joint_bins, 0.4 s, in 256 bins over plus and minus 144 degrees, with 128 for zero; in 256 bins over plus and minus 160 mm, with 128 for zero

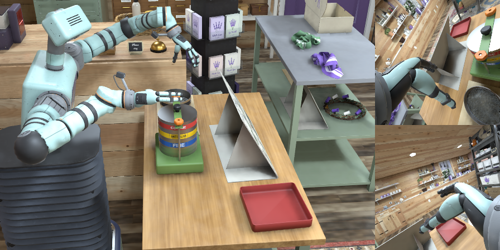R joints -33 98 64 142 43 -69 173, 461 -316 1172, 85 47 -23, 52 -80 29, 81, tips 13 -10 103, 18 89 104, 3 90 105. L joints 100 62 -52 97 115 -93 51, 552 122 1092, 1 0 -100, -81 59 -1, 81, tips 13 10 103, 18 -89 104, 3 -90 105. Torso joints 167. Base. Camera 373 -1652 1847, 9 86 -51, 99 -11 -1

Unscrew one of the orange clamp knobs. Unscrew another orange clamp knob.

128 130 128 128 128 127 130 255 128 128 128 128 128 128 128 128 128 127 129 129 127 128 129 126 255 128 128 128 128 128 128 128 128 128 128 93 60 126
